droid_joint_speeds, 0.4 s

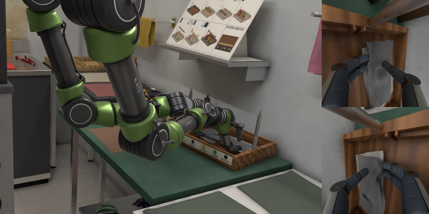R joints -25 23 71 -46 -23 -144, 751 18 51, 62 -2 -78, -76 -26 -60, 29, tips 0 -24 146, 12 23 147, -12 22 147. L joints -11 12 86 -47 -29 -143, 723 181 52, 59 22 -78, 80 0 60, 29, tips 0 24 145, 12 -23 147, -12 -23 146. Torso joints 608. Base. Camera -190 -854 532, 53 80 -28, 84 -53 10

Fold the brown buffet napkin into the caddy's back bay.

[-0.04, -0.19, 0.34, 0.16, -0.14, -0.18, 0.72, 0.000, -0.006, 0.000, 0.000, 0.007, 0.000, 0.000, 0.005, 0.000, -0.06, -0.16, 0.27, 0.05, -0.12, -0.07, 0.72, 0.000, 0.006, 0.000, 0.000, -0.006, 0.000, 0.000, -0.008, 0.000, 0.000, 0.000, 0.000, 0.000]
